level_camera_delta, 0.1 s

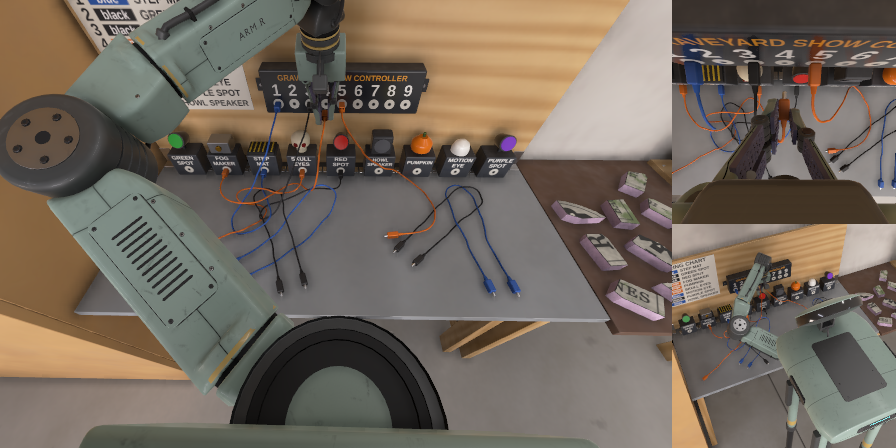R -25 303 534, 0 97 26, 100 0 -1, 13. Base. Head 1 53. Camera 538, 0 80 60, 100 0 0

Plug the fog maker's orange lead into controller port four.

R501504518501501500487
